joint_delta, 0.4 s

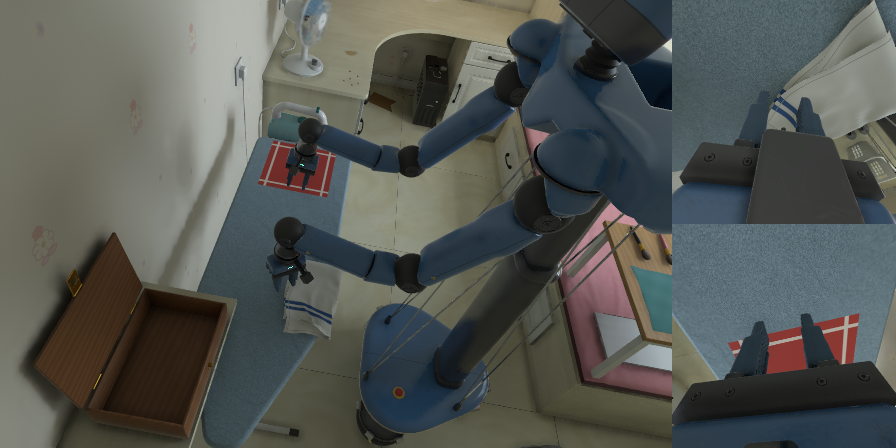R joints -2 26 79 0 -98 92, 616 -198 971, 11 0 -99, 99 0 11, 40. L joints -5 24 79 -1 -103 -49, 575 178 947, 0 1 -100, -80 -59 0, 35. Torso joints 791. Base. Camera 478 881 2036, -1 -66 -75, -98 -14 14

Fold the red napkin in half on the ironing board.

R428566369497519571500 L431591357504557313503
